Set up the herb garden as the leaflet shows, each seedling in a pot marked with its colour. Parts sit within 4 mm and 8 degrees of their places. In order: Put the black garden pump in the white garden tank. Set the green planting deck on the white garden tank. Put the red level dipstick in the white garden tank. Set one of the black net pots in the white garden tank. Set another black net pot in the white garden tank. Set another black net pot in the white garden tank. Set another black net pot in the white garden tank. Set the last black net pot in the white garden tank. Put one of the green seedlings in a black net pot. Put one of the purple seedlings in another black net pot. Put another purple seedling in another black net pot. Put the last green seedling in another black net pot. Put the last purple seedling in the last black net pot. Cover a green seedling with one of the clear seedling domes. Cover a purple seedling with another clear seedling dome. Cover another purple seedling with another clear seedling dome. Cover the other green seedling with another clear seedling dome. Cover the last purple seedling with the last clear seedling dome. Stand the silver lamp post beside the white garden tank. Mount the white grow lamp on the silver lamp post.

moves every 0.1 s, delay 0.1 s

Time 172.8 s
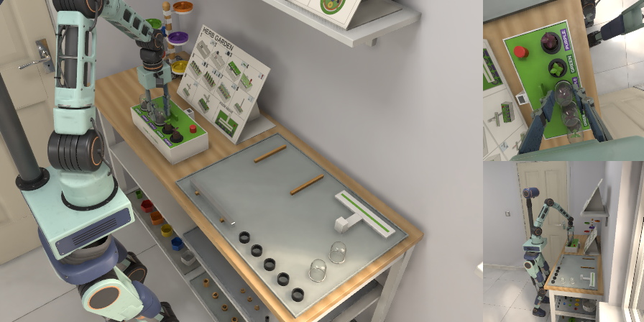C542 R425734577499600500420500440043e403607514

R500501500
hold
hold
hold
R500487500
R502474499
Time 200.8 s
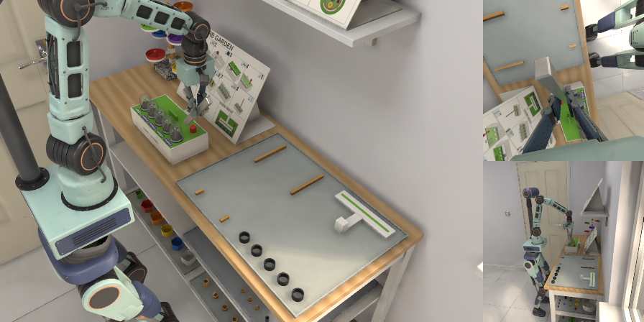C542 R463702542500600500420500439013e408596484

R488489548487501490500
R488491548487500490500
R488493549487500490500
R488495550487500490500
R487498550487499490500
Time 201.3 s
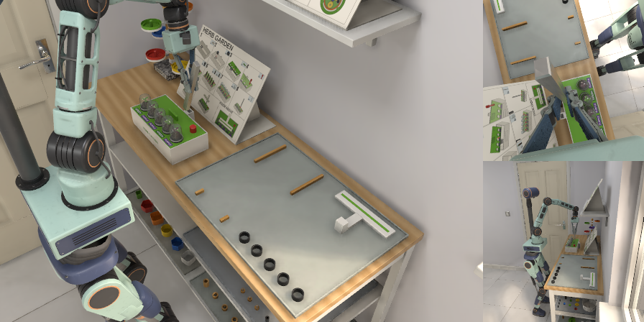C542 R455697572520594472420500440013e408605510

R487502550487499490500
R488507549487500490500
R490515543487500490500
R492522535488499491500
R495524520493499494500
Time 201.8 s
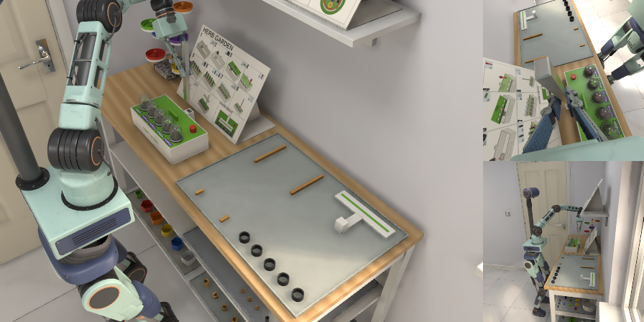C542 R448704595536580452420500440013e405635542

R499521507497500498500
R501511500
hold
hold
hold
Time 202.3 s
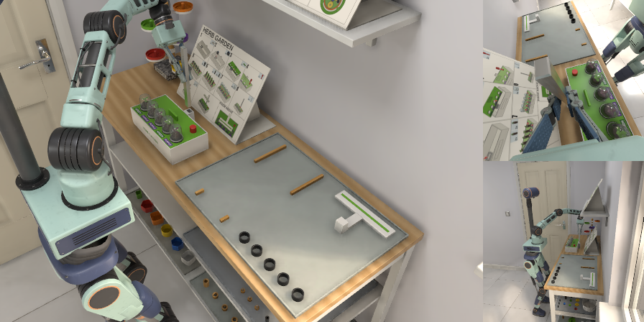C542 R448708595537579451420500440013e404641545

R501504500500500499500
R501508501
R500509501
R500507500
R500506500
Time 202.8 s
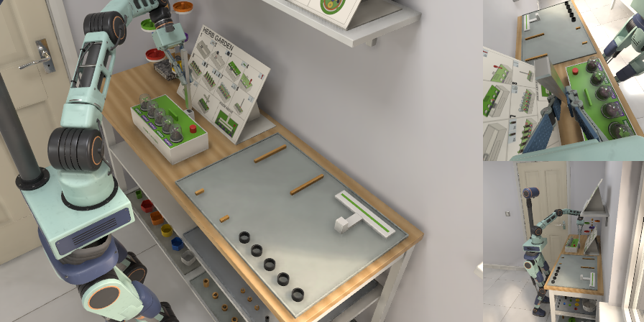C542 R449712596537578451420500440013e404642546

R500506500
R501505499
R502504498
R501505499
R500506500
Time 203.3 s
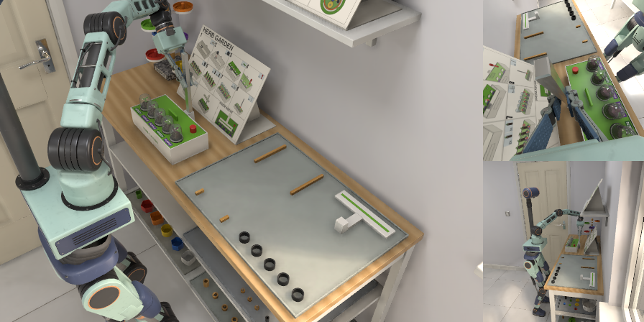C542 R449715595537579451420500440013e404642546

hold
hold
hold
R500507500
R500514500
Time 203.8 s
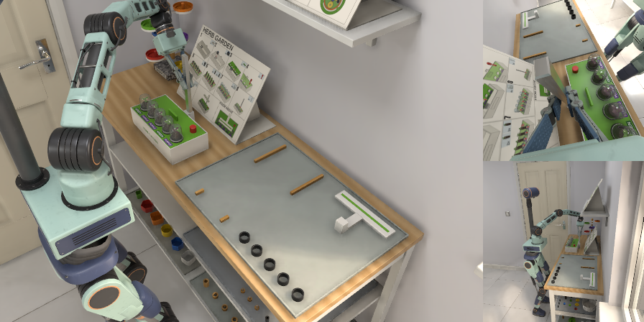C542 R449716595537579451420500440013e404643546

R500518500
R500517500
R500514500
R500511500
R501508500
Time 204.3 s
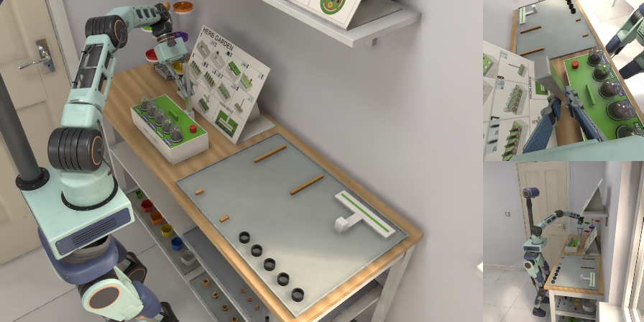C542 R449725595537579451420500440013e404646548

R501506500500500500527
R501503500
R500501500
hold
hold
